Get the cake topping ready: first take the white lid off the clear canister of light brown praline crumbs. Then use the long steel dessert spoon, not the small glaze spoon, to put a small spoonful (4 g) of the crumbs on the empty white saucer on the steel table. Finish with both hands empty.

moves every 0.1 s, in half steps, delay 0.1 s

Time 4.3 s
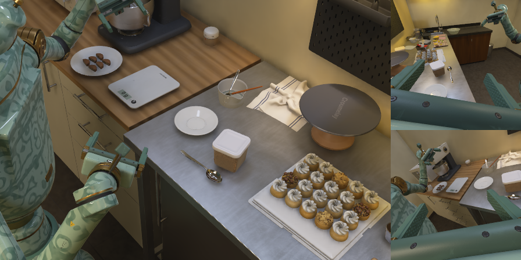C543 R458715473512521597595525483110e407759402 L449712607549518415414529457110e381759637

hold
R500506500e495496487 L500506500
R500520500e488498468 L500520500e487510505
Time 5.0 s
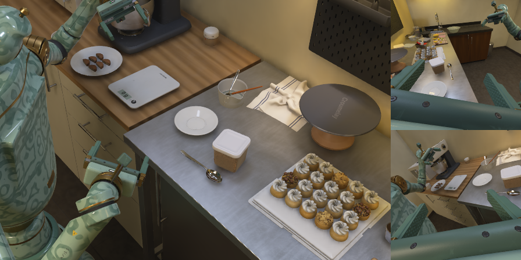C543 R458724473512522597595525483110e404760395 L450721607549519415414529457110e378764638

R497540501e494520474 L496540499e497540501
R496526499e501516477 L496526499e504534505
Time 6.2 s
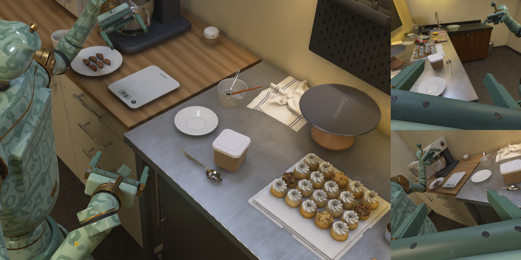C543 R458732473512521597595525483110e403764388 L449728607549518415414529457110e379774637

R514508512498502499500 L520510482504496505500e513502499
R528518523497504498500 L541522465508490513500e514494505
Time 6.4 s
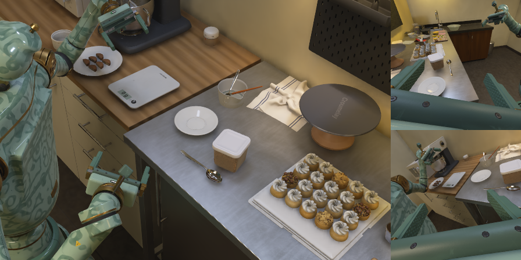C543 R459732474512522597595525483110e403764388 L451729606549519415414528456110e382776636

R542528534494508498500 L559530448512486518500
R556536543492510497500 L570538439514484522500
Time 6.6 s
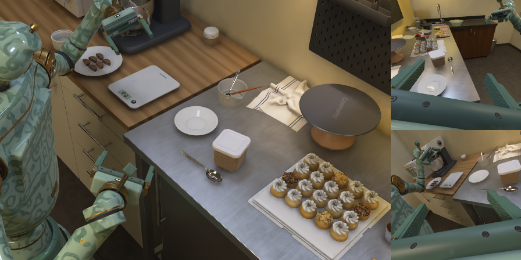C543 R464735478515524596595523479110e407765391 L458732600552527419415524453110e384774637

R562540547492510494500 L575540435516482523500
R566542549492510494500 L576542433515480525500
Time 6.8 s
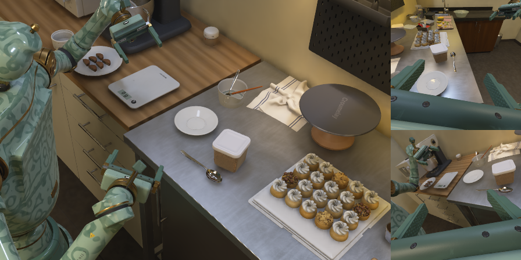C543 R470740483518526595595521476110e412766394 L466737593554536424416519449110e387771640

R566544549489512495500 L578540432515480525500
R562542547491512496500 L574538437514482522500e555432523
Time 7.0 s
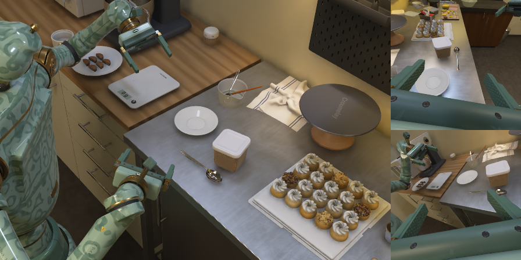C543 R477744488522529593594519472110e417766398 L474741586555545430418514445110e392764643

R559538545492510494500 L568536442514482519500e563436514
R555536544492510494500 L563534446514484519500e574448502
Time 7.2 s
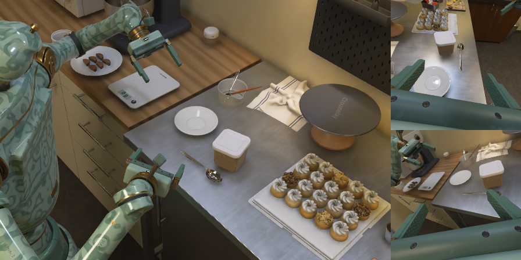C543 R484748493526532591593516468110e421767402 L482745580556553436421511440110e399757644

R552534540492510497500 L561532449512484518500e586466483
R551532539492510497500 L561530449512484518500e593492466
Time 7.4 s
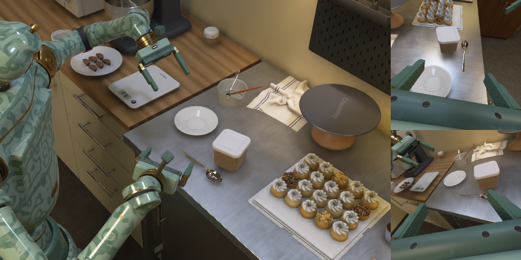C543 R489752498529534590592514465110e424768406 L488748574555559441423508436110e408753643

R556536543492510494500 L565534443513484521500
R562540547492510494500 L573536436514482522500
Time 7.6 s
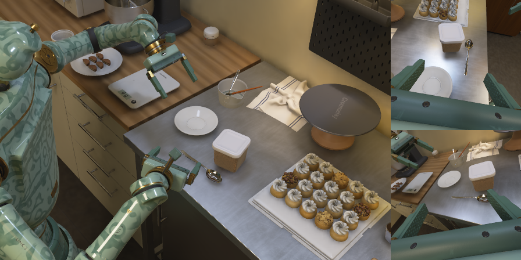C543 R493755501531535588592513462110e426768408 L493751571554564446426506433110e413753641

R567544550491510496500 L576538431516480523500
R566542549491512496500 L573538431517480521500
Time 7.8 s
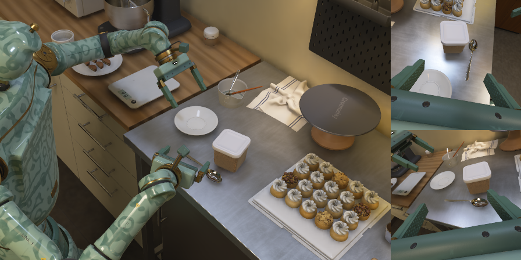C543 R502760508535538585590509458110e432768417 L504756562551573454431502428110e430753630

R566542549492512494500 L573538431517482521500
R564540548492512494500 L574536434516482523500
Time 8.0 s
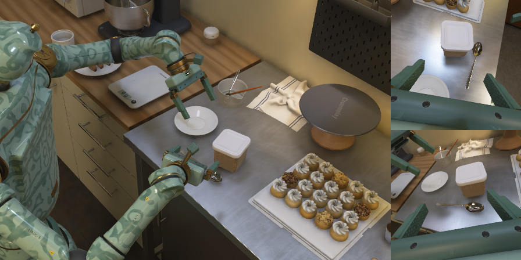C543 R507764512539540583589507455110e433768420 L509759557548578460435502424110e436753626

R562540547492512494500 L571536434516480523500
R556536543492510494500 L569534438517482521500e564458401
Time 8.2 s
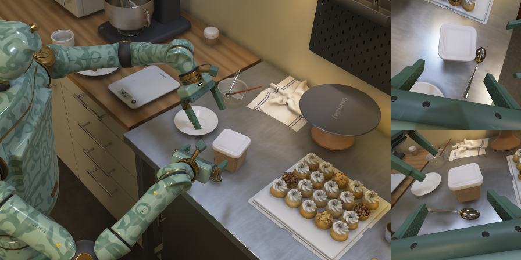C543 R516769518543542580587504451110e438767430 L519764548542585469441500419110e449748610

R542528531493508496500 L552526451513486516500e547456420
R527518521495506497500 L534516467508490510500e529464447
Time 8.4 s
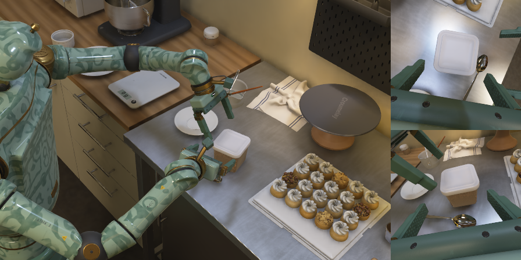C543 R520773522546543578586501449110e440767435 L526767543537590476445500416110e454743601

R513506509 L516508484504494505500e513480473
R504500505
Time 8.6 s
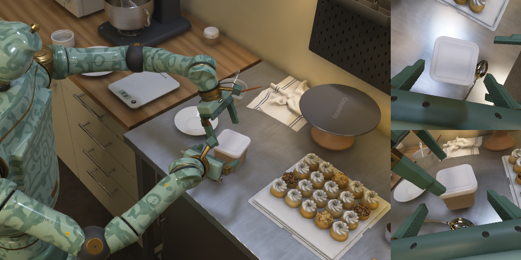C543 R522774523547544577585500448110e440767436 L527768541536591477447500415110e455742599

hold
hold
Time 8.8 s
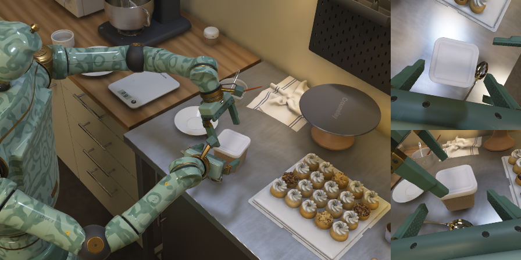C543 R522773523547544577585500448110e441767437 L528768541536591478447500415110e456741598

hold
hold
R502510504 L503508499
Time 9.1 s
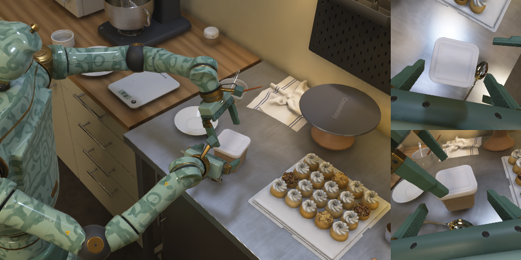C543 R522773523547544577585500448110e441767437 L528769541536591478448500415110e456741598

R507524512 L508518498500498500497
R516542523 L514532497
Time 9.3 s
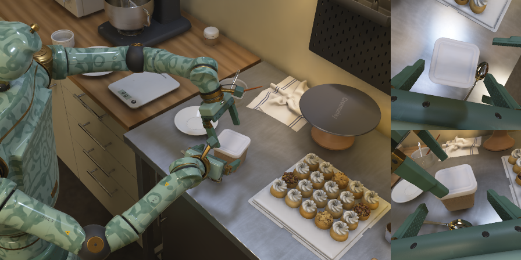C543 R523776524547544577585500448110e441767439 L529770541536591478448500415107e456742597

R522552532500502500500 L516540494500498500500
R523550537 L513534495500498500500
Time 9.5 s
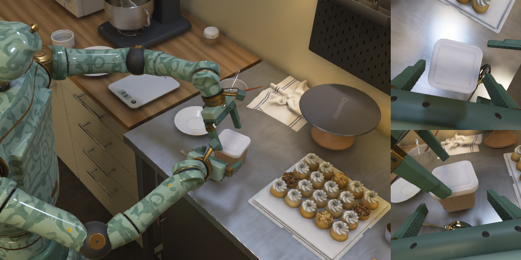C543 R526781527547544577585500447110e441768443 L531775540536591478449500414107e456744595

R521540536 L508520496
R517524528
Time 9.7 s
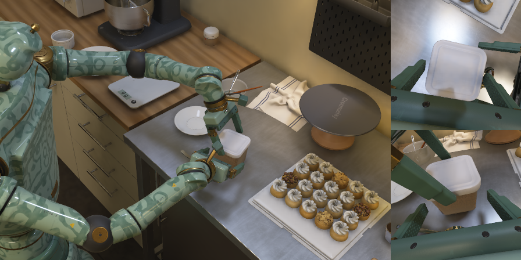C543 R528786531548544576585500447110e441768449 L532777540536591479449500414107e456745594

R511512519
R505504511
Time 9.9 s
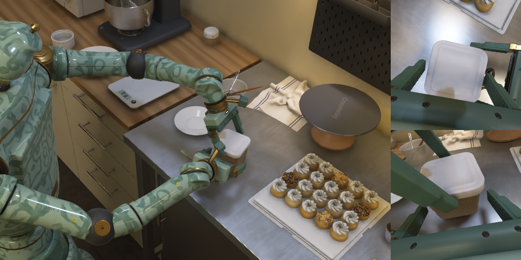C543 R529788533548544576585500447110e442768452 L532777540536591479449500414107e456745594

hold
hold
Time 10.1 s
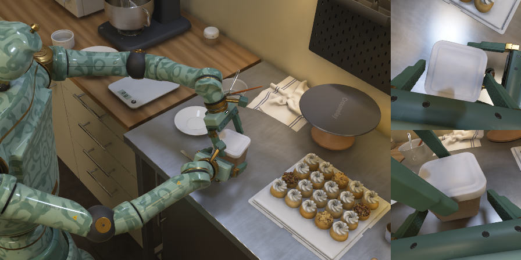C543 R530788534548544576585500447110e442767453 L532777540536591479449500414107e456745594

R498498499500500500460
R498498499500500500460
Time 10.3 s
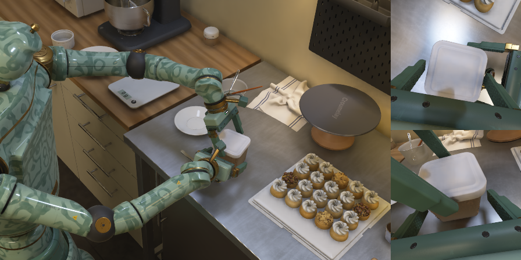C543 R529788534548544576585500447095e442767453 L532777540536591479449500414107e456745594

R500498500500500500460
R500498500500500500490
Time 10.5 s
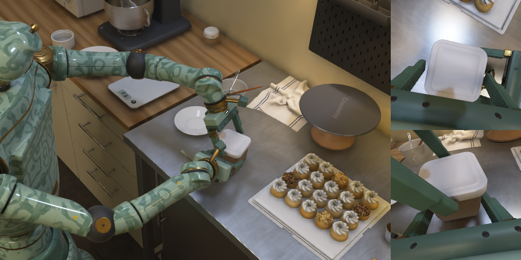C543 R530788534548544576585500447084e442767453 L532777540536591479449500414107e456745594

R499498502500500500490
R497498501500500500490
L500500500500500500460
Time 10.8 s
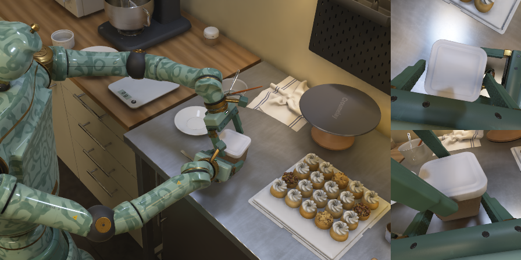C543 R530788534548544576585500447084e442767453 L532777540536591479449500414107e456745594

L498500499500500500460
L497498501501500498460
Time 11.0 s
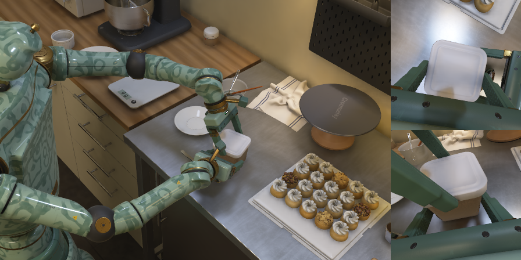C543 R530788534548544576585500447084e442767453 L532778539536591479449500414096e456745594

L499498502500500500490
L500496500500500500490
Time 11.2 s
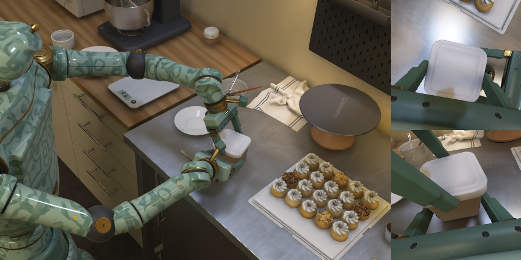C543 R529788534548544576585500447084e442767453 L532777539536591479449500414096e456745594

L500492500500500500490
L500482500
